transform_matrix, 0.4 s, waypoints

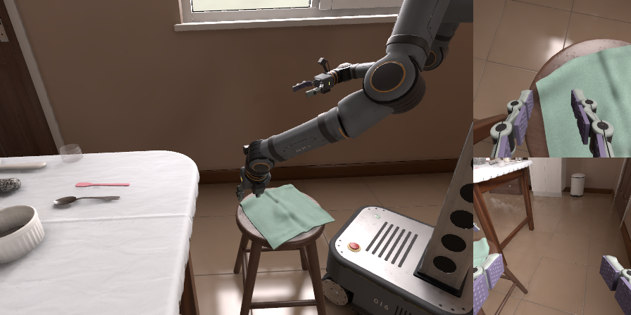R 548 -95 718, 46 85 -26, 87 -48 -5, 106. L 404 401 523, 44 -28 -86, -52 -85 1, 46. Camera -100 970 1054, 62 -63 -46, -73 -68 -4
right matrix: 0.172 0.873 0.456 0.548 0.206 -0.485 0.850 -0.095 0.963 -0.052 -0.263 0.718; gripper: 0.106
left matrix: 0.732 -0.524 0.436 0.404 -0.444 -0.852 -0.278 0.401 0.517 0.010 -0.856 0.523; gripper: 0.046

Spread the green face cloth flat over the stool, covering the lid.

right matrix: 0.170 0.873 0.456 0.548 0.205 -0.484 0.850 -0.095 0.964 -0.051 -0.262 0.718
left matrix: 0.729 -0.522 0.442 0.408 -0.450 -0.853 -0.265 0.416 0.515 -0.006 -0.857 0.471
